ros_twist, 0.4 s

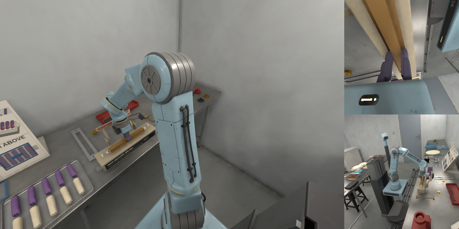R 437 -34 78, -11 -1 -99, -99 0 11, 18. Base. Camera -1 121 550, 53 -58 -62, -74 -68 0

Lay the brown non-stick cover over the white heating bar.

twist: {linear: {x: -0.001, y: 0.000, z: -0.019}, angular: {x: 0.00, y: -0.28, z: 0.00}}
gripper: {position: 0.000}
cmd_vel: {linear: {x: 0.000, y: 0.000}, angular: {z: 0.000}}
